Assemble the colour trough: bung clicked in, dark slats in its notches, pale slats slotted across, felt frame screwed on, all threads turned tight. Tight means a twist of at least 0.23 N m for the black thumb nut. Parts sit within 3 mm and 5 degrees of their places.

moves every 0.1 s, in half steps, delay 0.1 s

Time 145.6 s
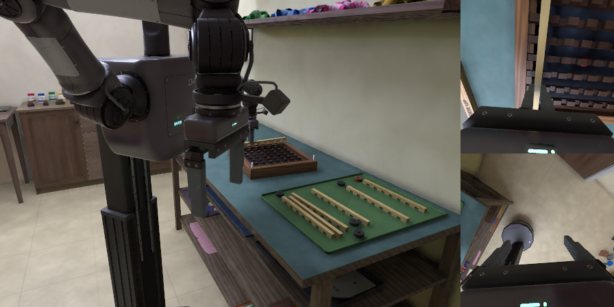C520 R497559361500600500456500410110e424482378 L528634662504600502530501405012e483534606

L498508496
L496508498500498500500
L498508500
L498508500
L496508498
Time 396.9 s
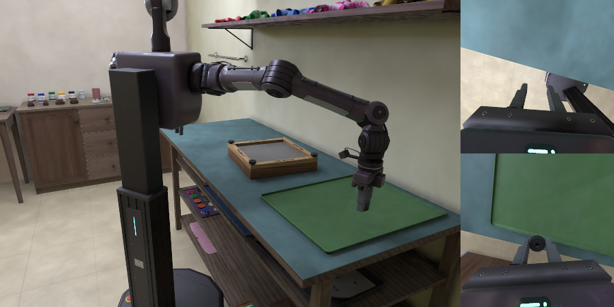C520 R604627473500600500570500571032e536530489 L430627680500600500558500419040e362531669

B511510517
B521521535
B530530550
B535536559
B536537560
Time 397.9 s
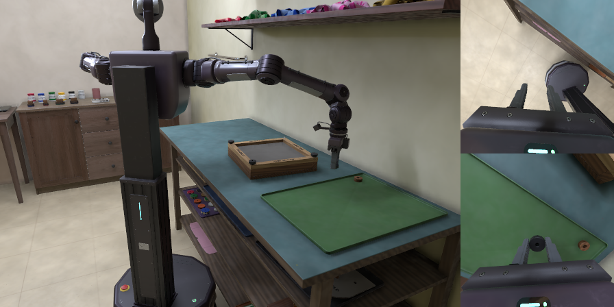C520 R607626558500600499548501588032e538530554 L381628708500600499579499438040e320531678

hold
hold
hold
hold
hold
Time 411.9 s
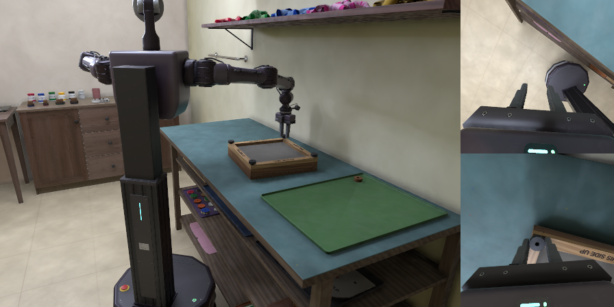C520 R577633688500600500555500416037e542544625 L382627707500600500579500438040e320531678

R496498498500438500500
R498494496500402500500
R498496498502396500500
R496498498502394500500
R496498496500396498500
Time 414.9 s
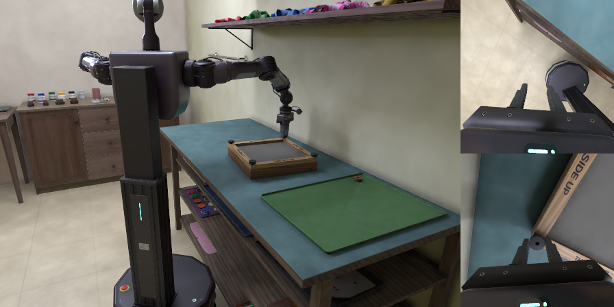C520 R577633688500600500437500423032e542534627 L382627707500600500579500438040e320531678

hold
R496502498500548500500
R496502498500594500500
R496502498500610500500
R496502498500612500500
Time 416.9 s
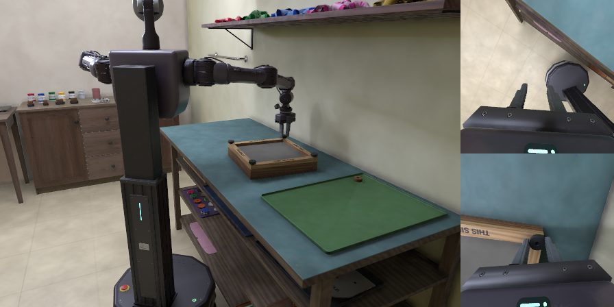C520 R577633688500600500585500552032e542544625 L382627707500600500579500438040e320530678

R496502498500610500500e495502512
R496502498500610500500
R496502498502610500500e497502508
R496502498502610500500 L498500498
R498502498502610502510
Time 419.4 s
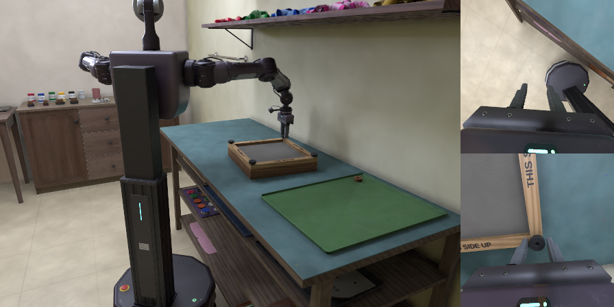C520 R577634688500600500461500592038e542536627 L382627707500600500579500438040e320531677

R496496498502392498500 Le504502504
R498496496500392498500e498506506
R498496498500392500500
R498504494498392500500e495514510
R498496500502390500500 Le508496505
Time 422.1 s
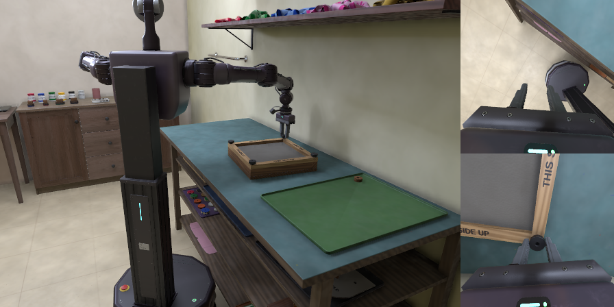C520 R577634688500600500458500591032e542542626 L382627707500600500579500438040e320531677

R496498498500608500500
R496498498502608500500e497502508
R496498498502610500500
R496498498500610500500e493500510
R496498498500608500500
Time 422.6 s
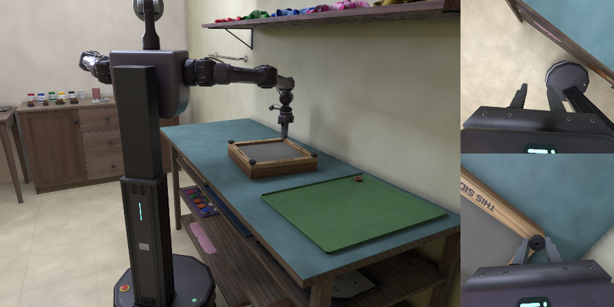C520 R577634688500600500557500582032e542544626 L382627707500600500579500438040e320530678

R496498498502608500500e498502506
R496498498502608500500
R496498498500608500500e493504508
R496498498500610500500e495500512
R496498498500610500500
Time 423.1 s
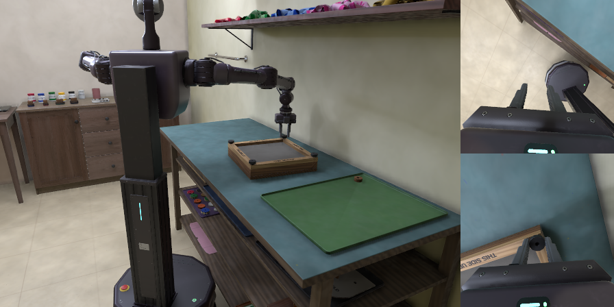C520 R577634688500600500600500493032e542544625 L382627707500600500579500438040e320531678

R496498498500608500500e493502510
R496498498500608500510
R496498498500608500506e493500510
R496498498502594500500
R496498498500518500500
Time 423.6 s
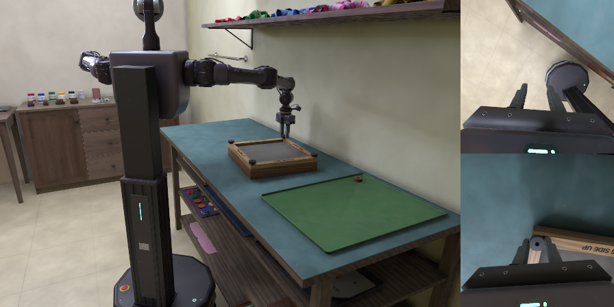C520 R577634688500600500553500415032e542544626 L382627707500600500579500438040e320531678

R498498496500438500500
R498496498500402500500
R496496498500396500500
R496498498500396500500e495486512
R496498496500396500500
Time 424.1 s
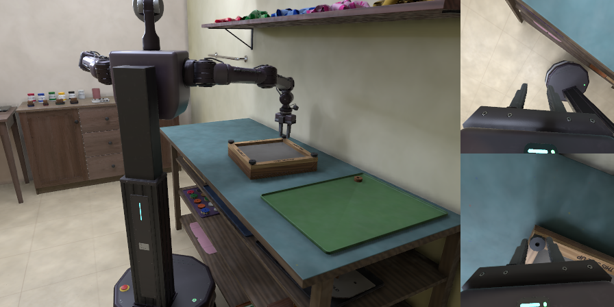C520 R577634688500600500572500431038e542543626 L382627707500600500579500438040e320531677

R496496496500396498500
R498496498502396500500
R498498498500396500500
R496498498500396498500
R496496498500396498500
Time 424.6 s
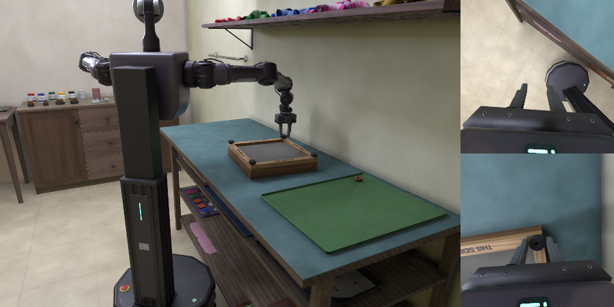C520 R577634688500600500594500533038e542540626 L382627707500600500579500438040e320532677

R498496498500396500500
R496498500500396500500
R496498498500396500500
R498496496500396500500
R498498496500396498500
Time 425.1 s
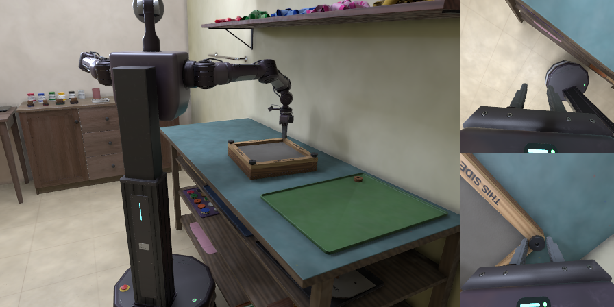C520 R577634688500600500523500597038e542537627 L382627707500600500579500438040e320532677

R496498498500396498500e497500510
R496498498500396500500
R498500496500396500500e493506508
R498498498500396500500
R496496496500396500500e494502506
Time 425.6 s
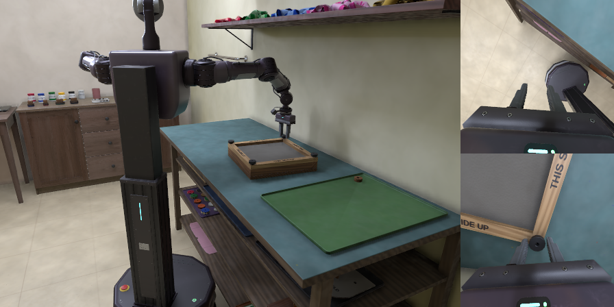C520 R577634688500600500431500572038e542536627 L382627707500600500579500439040e320531678

R496496498500394500500e497508508
R498496498500396500500
R498496498500396500490e495504512
R496496498500396500500
R496500496500410500500e497504508
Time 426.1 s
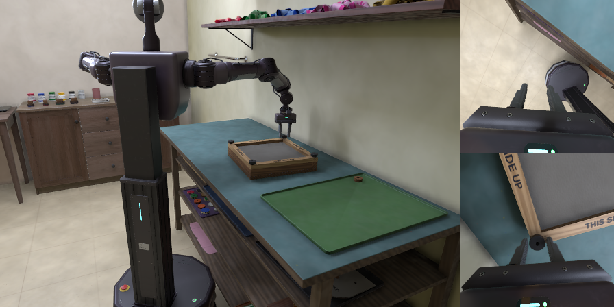C520 R577633688500600500402500480038e542536627 L382627707500600500579500438040e320531677

R496498498502482500500
R498498496500562500500
R498496496500596500500
R496496496500602500500
R496496496500602500494e495508510
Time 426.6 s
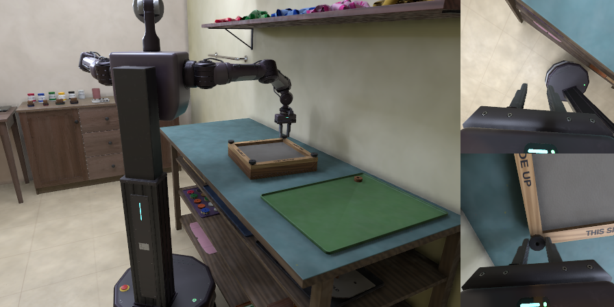C520 R577634688500600500403500475032e542538627 L382627707500600500579500438040e320531677

R496496496500602500500
R496496496500602500500
R496496496500602500500
R496496496500602500500
R496496498500602500500
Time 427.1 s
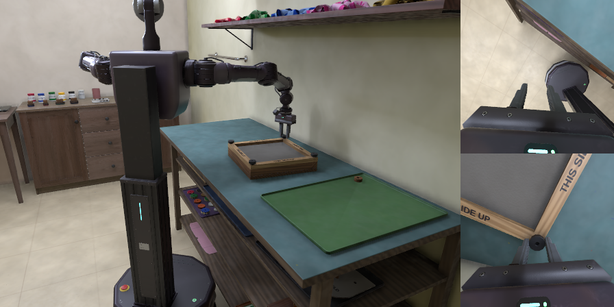C520 R577634688500600500426500567032e542541626 L382627707500600500579500439040e320531677

R496496498500602500500
R496496498500602500500
R496496498500602500500
R496496498500602500490
R496496498500600500500e493500510
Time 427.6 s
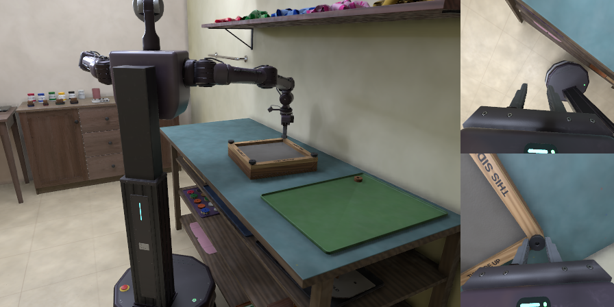C520 R577634688500600500524500597032e542544626 L382627707500600500579500438040e320531677

R496496498500594500500
R496496498500558500500
R496496498500520500500
hold
hold
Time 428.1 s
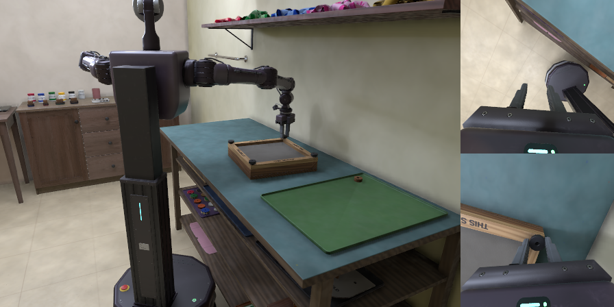C520 R577634688500600500577500563032e542545626 L382627707500600500579500438040e320531678

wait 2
R496496500502540500500e497496508
R496496500502578500500
R496496500500592500500
R496498498500492500500
hold
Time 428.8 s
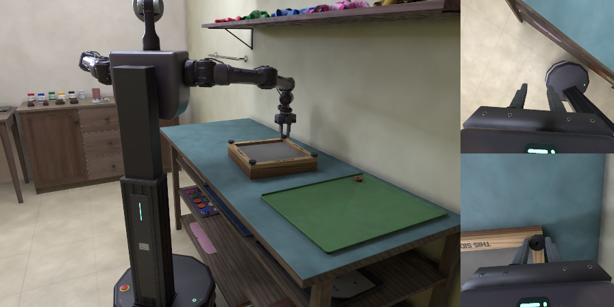C520 R577634688500600500597500523032e542545626 L382627707500600500579500438040e320531677

hold
hold
hold
R496498496500514500500
R496498496500528500500
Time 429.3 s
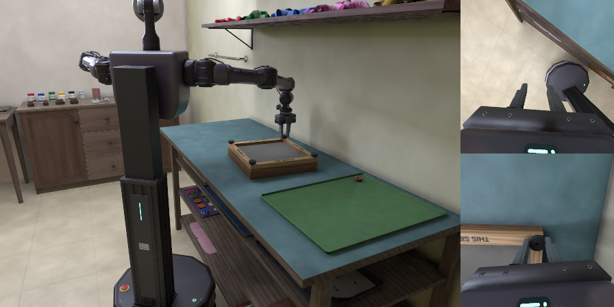C520 R577634688500600500591500541032e542545626 L382627707500600500579500438040e320531677

R496498496500534500500
R496498496500534500500
R498498496500524500500e493496508
hold
hold
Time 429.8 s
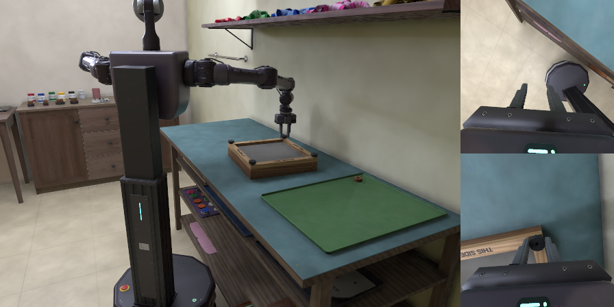C520 R577634688500600500598500519032e542545625 L382627707500600500579500438040e320531677

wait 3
R498496496
hold
hold
R498496496500502500510
R498496496500502500506
hold
hold
R496498498
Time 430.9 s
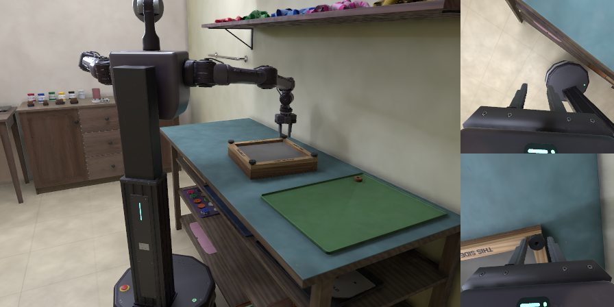C520 R577634688500600500598500517042e542544625 L382627707500600500579500438040e320531677

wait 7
R496496498
hold
hold
R496498498
hold
R494488496500500498522
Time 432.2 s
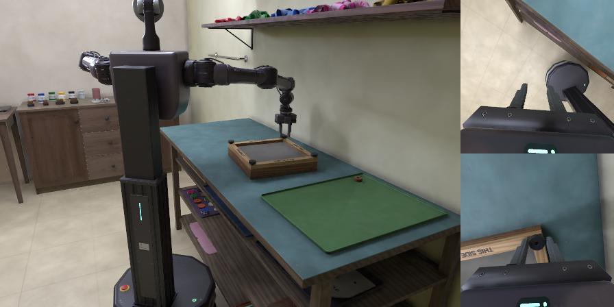C520 R577634688500600500599500517038e542544625 L382627707500600500579500438040e320531677

R492472493
R479462481e514472473
R458462461e524466445
R443472446e525472431
R438488442e520484435
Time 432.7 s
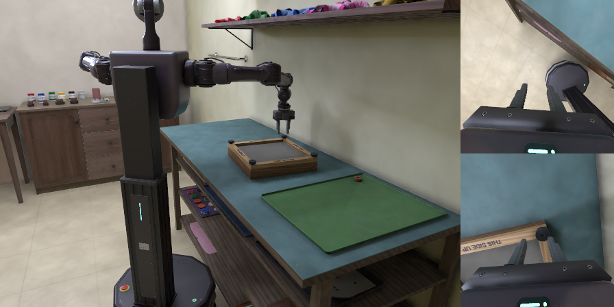C520 R573627684501600500599499517051e546539617 L382627707500600500579500438040e320531677

R445496448500500502500
R458500463
R475500480
R489498491
hold
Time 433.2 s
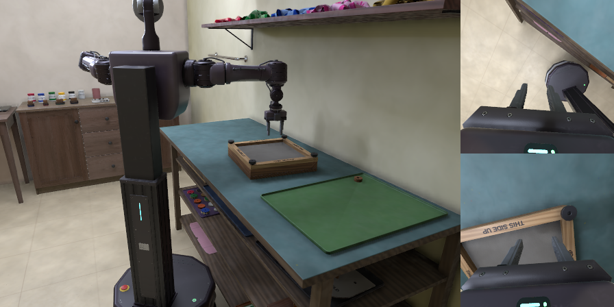C520 R561626672501600500599499517060e549537602 L382627707500600500579500439040e320531678

R498498498
hold
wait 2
R498498500
hold
hold
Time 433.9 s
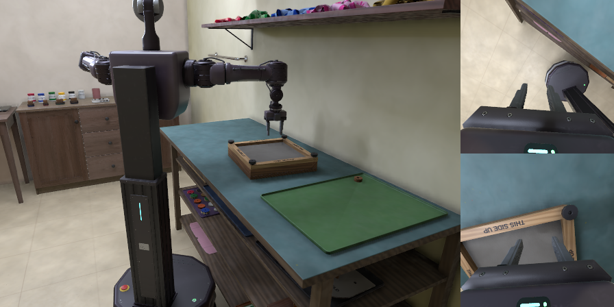C520 R561626672500600500599500517060e549537602 L382627707500600500579500438040e320531678

hold
R492484493
R487468487
R481458483
R479452481
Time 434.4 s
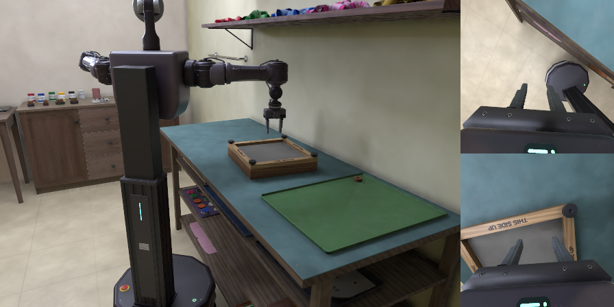C520 R559622671500600500599500517060e549537600 L382627707500600500579500438040e320531678

R481454483e501476488 Le504500500
R483462485e499468492
R487472489e498476496
Re498484504
hold
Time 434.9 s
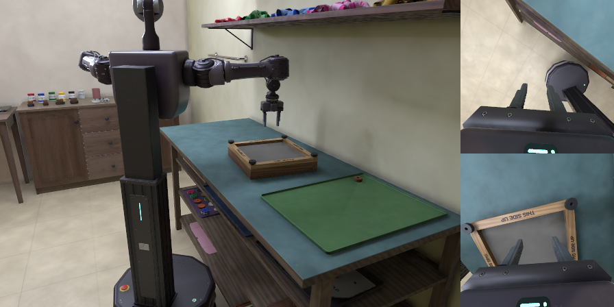C520 R555612667500600500599500517060e549532595 L382627707500600500579500438040e320531678

hold
hold
hold
hold
hold
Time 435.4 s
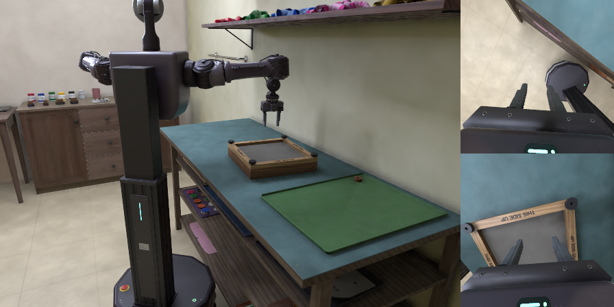C520 R555612667500600500599500517060e549531595 L382627707500600500579500438040e320531678

hold
hold
hold
hold
hold
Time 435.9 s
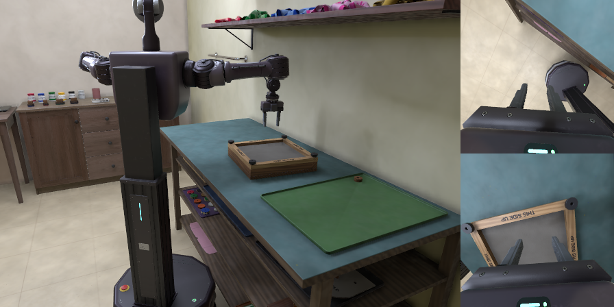C520 R555612667500600500599500517060e549531595 L382627707500600500579500438040e320531678

done
